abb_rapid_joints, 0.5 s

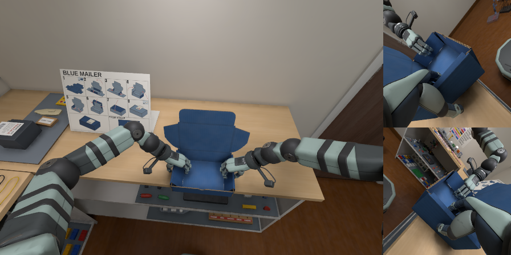R joints 97 38 48 96 16 -22 -114, 460 -110 863, -1 6 -100, 3 100 6, 17, tips 12 26 104, 18 55 105, 3 56 105, -10 56 102. L joints 60 36 110 83 64 -2 -139, 475 103 836, 0 3 -100, -6 100 3, 53, tips 13 -7 104, 17 -73 105, 3 -73 105, -11 -73 102. Torso joints 781. Base. Head 6 49. Camera 131 9 1512, 66 7 -75, 11 -99 0
T_ROB_R: MoveAbsJ [97.4,38.2,48.3,95.6,16.4,-22.4,-113.8], vmax, fine, tool0;
T_ROB_R: g_MoveTo 17.0;
T_ROB_R: Set_thumb [12.2,26.0,103.6];
T_ROB_R: Set_index [17.9,55.1,105.2];
T_ROB_R: Set_middle [3.4,56.1,104.9];
T_ROB_R: Set_ring [-10.3,55.8,101.9];
T_ROB_L: MoveAbsJ [60.2,36.2,109.8,83.1,63.6,-2.1,-139.1], vmax, fine, tool0;
T_ROB_L: g_MoveTo 53.1;
T_ROB_L: Set_thumb [12.5,-7.0,104.5];
T_ROB_L: Set_index [17.5,-72.7,105.1];
T_ROB_L: Set_middle [3.3,-72.8,105.0];
T_ROB_L: Set_ring [-10.8,-72.6,102.2];
Set_torso [780.9];
Set_base [0.0,0.0,0.0];
Set_head [6.0,48.5];

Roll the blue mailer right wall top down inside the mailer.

T_ROB_R: MoveAbsJ [97.6,38.5,48.4,95.6,16.5,-22.8,-113.7], vmax, fine, tool0;
T_ROB_R: g_MoveTo 1.2;
T_ROB_R: Set_thumb [15.5,54.7,90.7];
T_ROB_R: Set_index [16.6,35.4,98.2];
T_ROB_R: Set_middle [3.4,44.3,100.9];
T_ROB_R: Set_ring [-10.1,49.9,99.8];
T_ROB_L: MoveAbsJ [60.1,35.5,108.9,81.9,63.9,-1.3,-139.2], vmax, fine, tool0;
T_ROB_L: g_MoveTo 55.8;
T_ROB_L: Set_thumb [13.0,-6.7,104.3];
T_ROB_L: Set_index [18.3,-71.6,105.1];
T_ROB_L: Set_middle [2.1,-77.7,107.0];
T_ROB_L: Set_ring [-11.0,-70.7,102.2];
Set_base [0.0,0.1,0.0];
